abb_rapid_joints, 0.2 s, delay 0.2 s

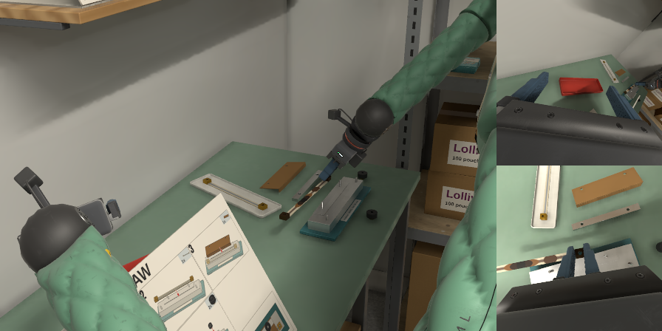R joints 36 77 -83 121 11 -48 -95, 562 -456 915, 57 -6 -82, -10 -99 1, 17. L joints 6 46 -13 116 -100 43 -21, 720 269 1128, 58 -72 -38, -70 -68 22, 110. Torso joints 941. Base. Camera 116 865 1584, 41 -81 -42, -90 -44 -3
T_ROB_R: MoveAbsJ [36.1,76.9,-82.8,120.8,10.8,-48.3,-94.7], vmax, fine, tool0;
T_ROB_R: g_MoveTo 16.9;
T_ROB_L: MoveAbsJ [6.0,45.6,-13.0,115.6,-99.9,43.3,-20.6], vmax, fine, tool0;
T_ROB_L: g_MoveTo 110.0;
Set_torso [940.7];
Set_base [0.0,0.0,0.0];

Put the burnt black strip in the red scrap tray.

T_ROB_R: MoveAbsJ [38.3,66.4,-80.7,120.2,13.6,-61.1,-93.2], vmax, fine, tool0;
T_ROB_R: g_MoveTo 9.2;
T_ROB_L: MoveAbsJ [5.9,45.7,-13.0,115.7,-100.0,43.3,-20.5], vmax, fine, tool0;
